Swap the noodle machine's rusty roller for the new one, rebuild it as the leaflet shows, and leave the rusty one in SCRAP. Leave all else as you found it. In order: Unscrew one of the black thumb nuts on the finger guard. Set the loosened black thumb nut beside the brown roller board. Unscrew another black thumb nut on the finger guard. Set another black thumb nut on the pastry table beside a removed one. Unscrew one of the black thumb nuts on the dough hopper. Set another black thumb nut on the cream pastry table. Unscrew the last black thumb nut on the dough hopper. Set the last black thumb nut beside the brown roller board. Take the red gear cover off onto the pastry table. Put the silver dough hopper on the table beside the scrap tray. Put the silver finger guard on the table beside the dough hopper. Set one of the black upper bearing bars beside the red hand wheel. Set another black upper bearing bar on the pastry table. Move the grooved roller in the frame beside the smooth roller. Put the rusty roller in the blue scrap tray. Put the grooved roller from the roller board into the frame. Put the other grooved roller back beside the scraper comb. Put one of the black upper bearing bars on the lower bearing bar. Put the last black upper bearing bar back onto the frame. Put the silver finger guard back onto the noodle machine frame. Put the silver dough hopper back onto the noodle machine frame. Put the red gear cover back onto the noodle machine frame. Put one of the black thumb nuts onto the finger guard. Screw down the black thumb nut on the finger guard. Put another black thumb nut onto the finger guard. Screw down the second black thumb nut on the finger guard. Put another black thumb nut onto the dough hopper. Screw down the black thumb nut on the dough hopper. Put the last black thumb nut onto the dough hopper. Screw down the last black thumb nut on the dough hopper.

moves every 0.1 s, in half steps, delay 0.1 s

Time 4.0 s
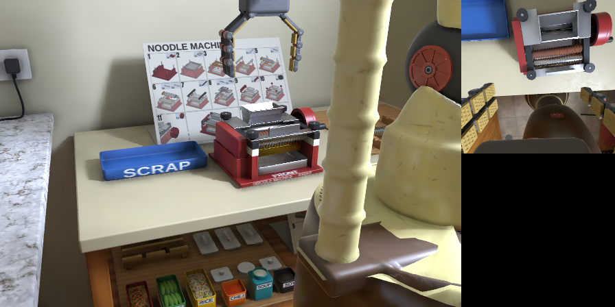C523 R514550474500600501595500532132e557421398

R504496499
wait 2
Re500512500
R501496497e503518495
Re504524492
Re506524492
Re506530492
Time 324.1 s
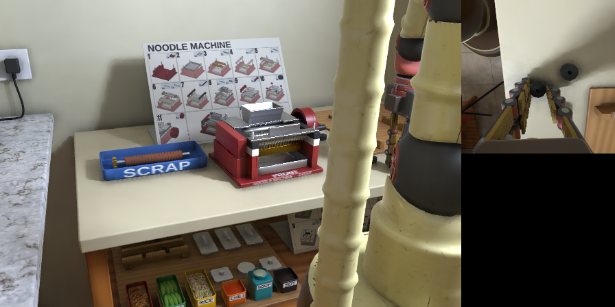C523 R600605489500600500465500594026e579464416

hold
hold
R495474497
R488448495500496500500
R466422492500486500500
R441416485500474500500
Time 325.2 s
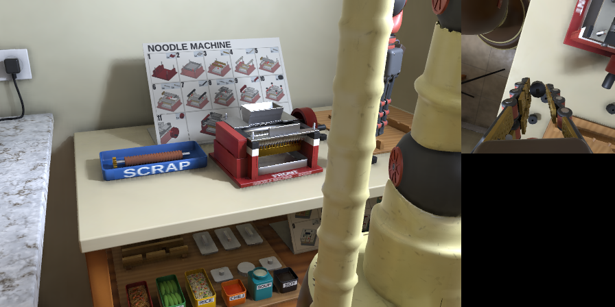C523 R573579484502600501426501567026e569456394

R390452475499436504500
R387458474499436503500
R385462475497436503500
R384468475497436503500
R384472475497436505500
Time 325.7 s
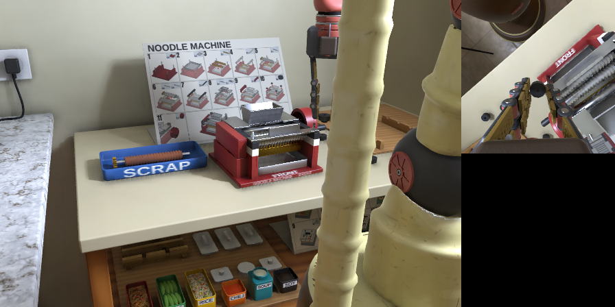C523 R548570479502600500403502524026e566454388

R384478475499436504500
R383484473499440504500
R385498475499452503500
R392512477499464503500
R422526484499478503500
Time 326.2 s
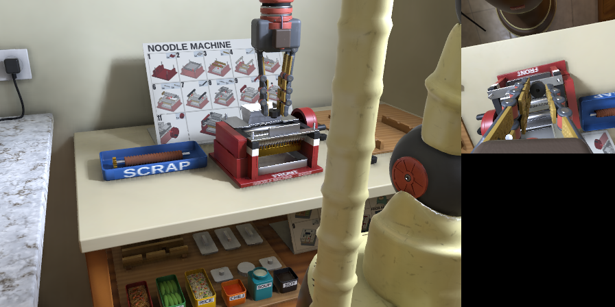C523 R519567473502600500403502476026e563454389

R455532489
R484522495499496504500
hold
R504498499501500502500
hold
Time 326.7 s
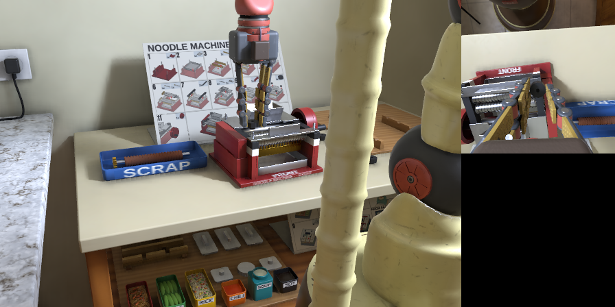C523 R510572472500600500405500469026e559455393

hold
hold
hold
R504498499
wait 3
R504498499
R504504499
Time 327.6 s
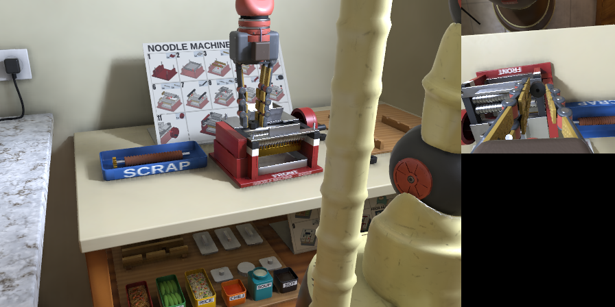C523 R510573472500600500405500469026e559455393

R504508501
R502508499
R502506499
R502506499
R504506499
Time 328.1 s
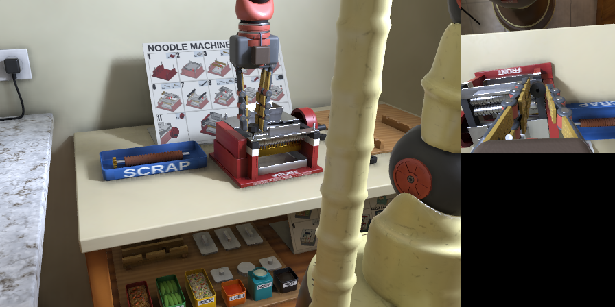C523 R510575472500600500405500469026e559456394

R504506499
R504506499
R502508499
R502506499
hold
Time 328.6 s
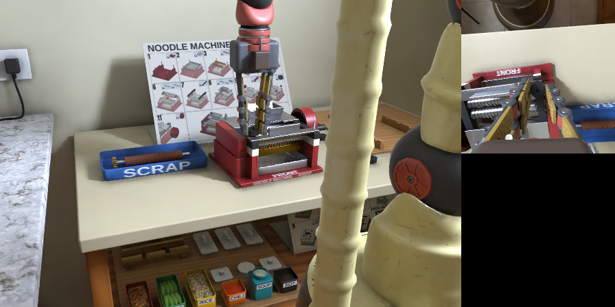C523 R510577472500600500405500469026e558456395

hold
R504498499500550500500
R504498499502600499500
R504498499502628499500
R502498499502628499500
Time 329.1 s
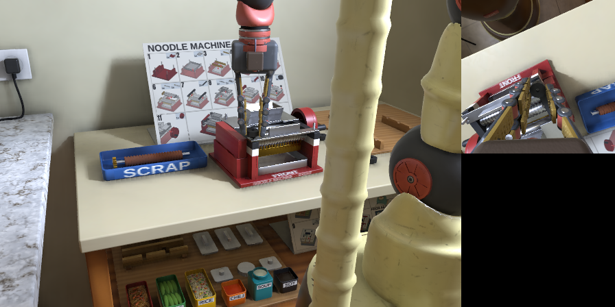C523 R510578472500600500401500512026e558456395

R502498499499630498500
R502498499499630498500
R502498499500630500500
R500498500500630500500
R500498500500630500500
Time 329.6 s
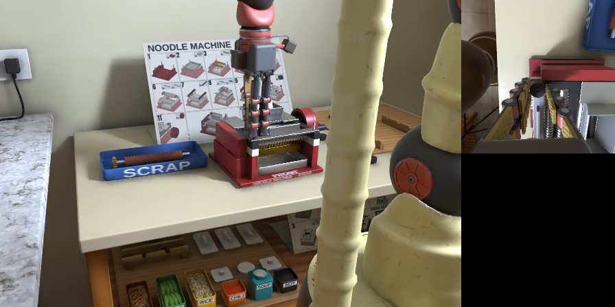C523 R510578472500600500467500594026e558456395

R500498500502630499500
R500498500502628499500
R500498500502630499500
R501498502500630500500
R501498502502630499500
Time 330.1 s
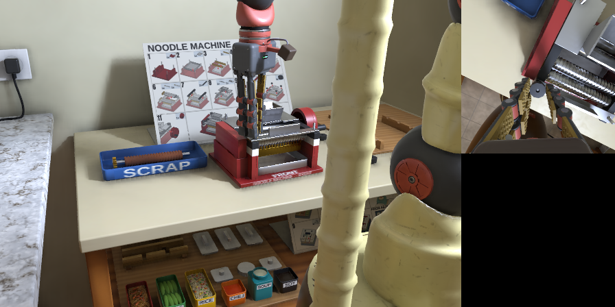C523 R510578471501600500571500571026e558456395

R501498502502630499500
R501498502502630499500
R501498502502630499500
R501498502502630499500
R501498502504630499500
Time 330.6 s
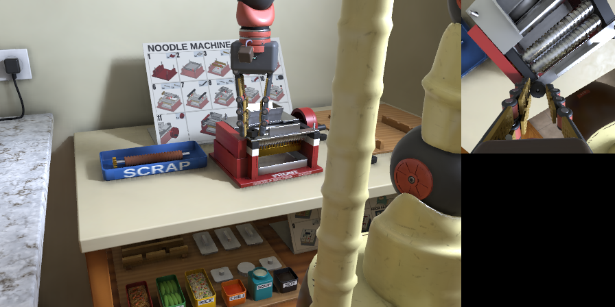C523 R510578471500600499594500467026e558456395

R501498502502630499500
R501498504501628497500
R501498504502630499500
R503498503501630497500
R503498503502630499514
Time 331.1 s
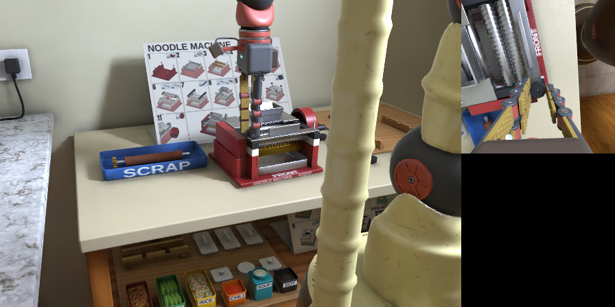C523 R510578471500600499511499401026e558456395

R503498501501630497508
R503498501503622497500
R503498501501580497500
R503498501502524499500
R504496499501456502500
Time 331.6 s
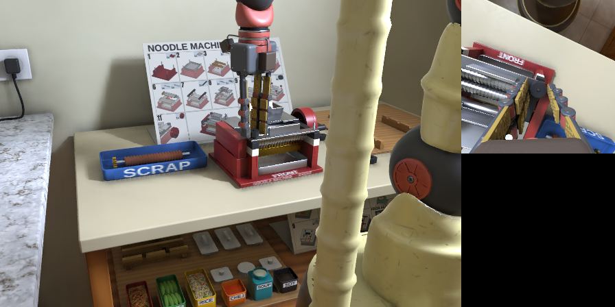C523 R510578472500600499429500430034e558456396

R503496497501404502500
R503496497501376502500
R501498497501370502500
R502498499501370502500
R504498499498370501500
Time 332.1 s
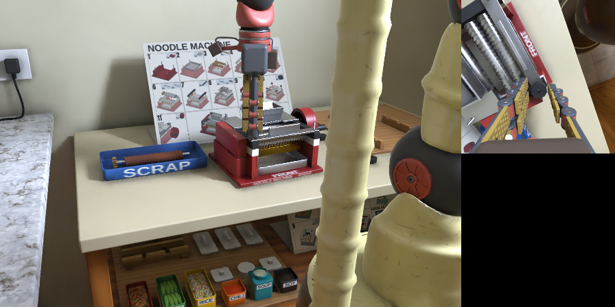C523 R510578472500600500519500402034e558456395

R504496499498370501500
R502496499499370503500
R502496499501370502500
R503498497501372502500
R503498497501372502500
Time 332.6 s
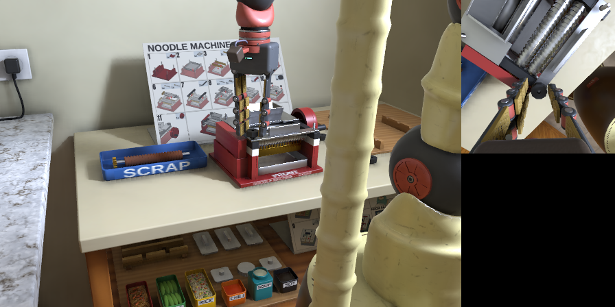C523 R510578472500600500593500464034e558456395

R504498499498370501500
R504496499500370500500
R502496499501370502500
R502496499499370503500
R504496499498370501500
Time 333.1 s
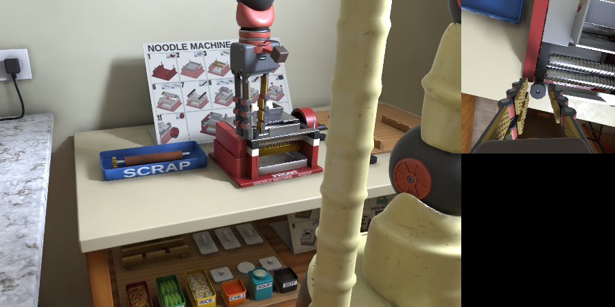C523 R510578472500600500573500568034e558456395

R502498499500370500500
R501498497501370502500
R503496497501372502500
R504496499499372503500
R504496499499370503500
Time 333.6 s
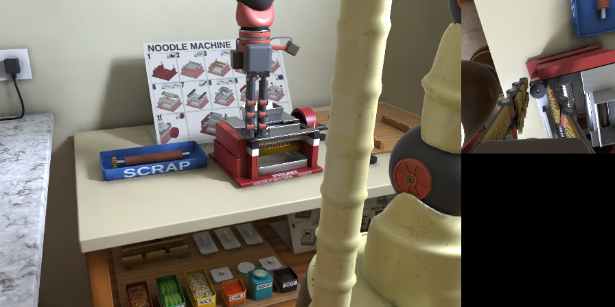C523 R510578472500600500471500596034e558456395

R502498499501370502500
R502498499501370502500
R501498497501370502487
R502496499500370500500
R504496499500380500500
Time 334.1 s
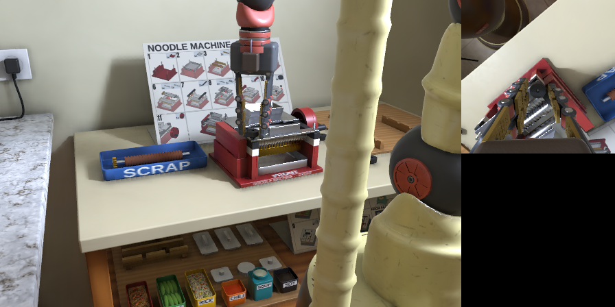C523 R510578472500600500401500515034e558456395

R504496499500420500500
hold
hold
hold
hold
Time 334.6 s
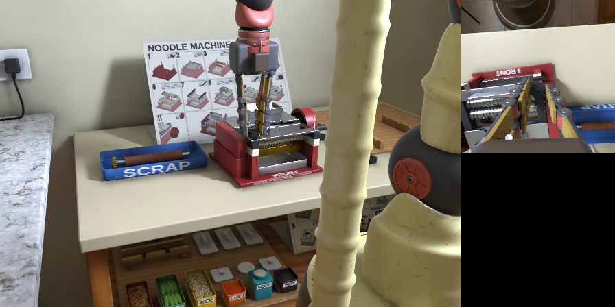C523 R510578472500600500405501469026e558456395

hold
R504496499500550500500
R504496499500600500500
R504496499500630500500
R504496499500630500500
R503496497499630498500
